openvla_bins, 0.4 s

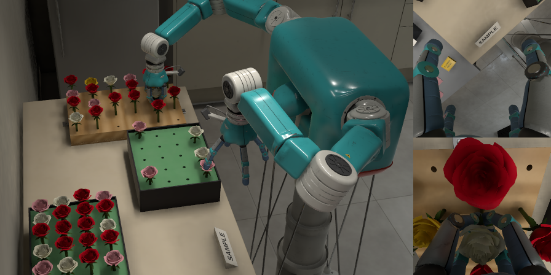R -174 -127 2158, -3 80 60, -54 49 -68, 2, tips 0 -8 123, 7 0 123, 0 8 124, -9 0 124. L 71 56 1499, -3 79 61, -26 -59 76, 126, tips 0 73 123, 73 0 123, 0 -73 123, -73 0 123. Base. Camera 1259, 3 -79 -61

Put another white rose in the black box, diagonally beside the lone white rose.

134 82 80 128 128 128 0 128 128 128 128 128 128 128 129 129 128 128 128 128 128 128 128 128 128 255 128 128 128 128 128 128 128 128 128 128 128 128 128 128 128
